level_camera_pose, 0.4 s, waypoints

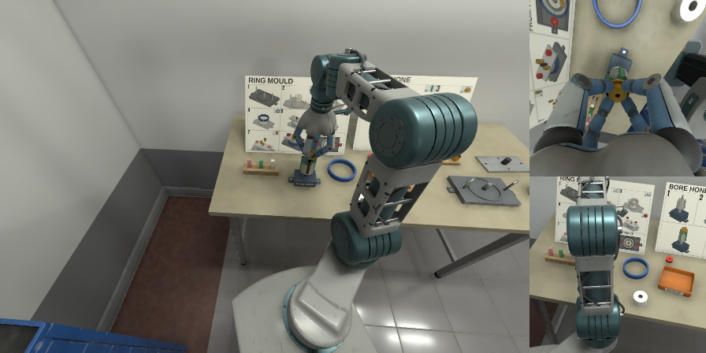R 153 493 527, 0 100 0, -48 0 -88, 25, tips 0 -22 156, 22 0 157, 0 22 156, -22 0 157. Camera 653, 0 77 64, 100 0 0
R538623382500600500452500412025t500500500i500500500m500500500r500500500

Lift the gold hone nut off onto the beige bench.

R538621381500600500452500412011t500512495i481500490m500481490r519500490
